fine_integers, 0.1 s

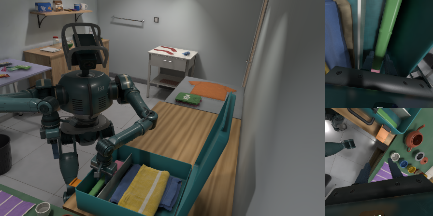R 431 -194 1003, 11 2 -99, 99 0 11, 50. L 471 -12 832, -18 -2 -98, -70 -70 14, 29. Base. Camera 1319 -182 1646, -79 42 -45, 42 90 9
43052,-19434,100313,21660,21747,1440,5024,47096,-1176,83168,28042,-11804,-2333,2880,0,0,0

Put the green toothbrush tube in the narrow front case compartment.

43049,-19437,100311,21659,21746,1438,5025,46996,-1186,82768,28040,-11803,-2326,2405,-4,4,0
